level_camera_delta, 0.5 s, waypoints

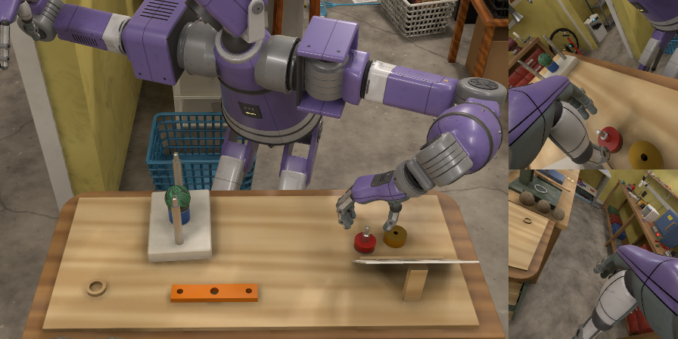R -480 673 1148, 0 100 0, -33 0 -94, 96, tips 15 -12 123, 21 106 124, 4 106 125, -13 107 122. L 217 864 847, 0 100 0, 92 0 -39, 54, tips 15 -12 124, 21 -81 125, 4 -81 125, -12 -82 122. Base. Camera 1827, 0 66 75, 100 0 0

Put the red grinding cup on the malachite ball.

L499549500500500500489t500491500i500506500m500504500r500505500 B500500500
